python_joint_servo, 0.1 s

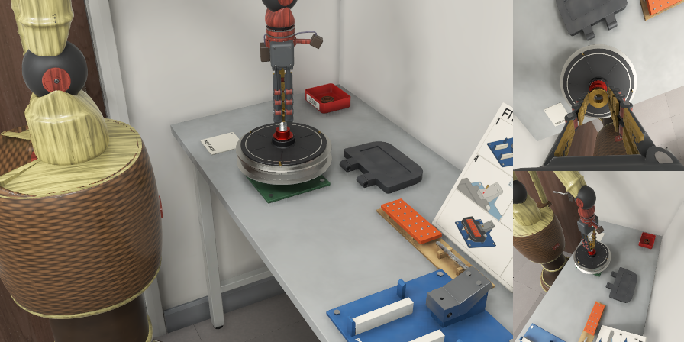R joints -5 4 33 102 0 41 -165, 519 43 194, -1 0 -100, -18 -98 0, 40. Torso joints 269. Base. Camera 192 -1284 874, 16 83 -53, 97 -22 -5
arm.servo_j([-0.084, 0.072, 0.576, 1.773, 0.005, 0.723, -2.878])
arm.gripper.move(0.040)
torso.move(0.269)
base.move(0.000, 0.000, 0.000)

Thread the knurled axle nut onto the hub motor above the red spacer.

arm.servo_j([-0.086, 0.083, 0.585, 1.771, 0.006, 0.707, -2.877])
arm.gripper.move(0.001)
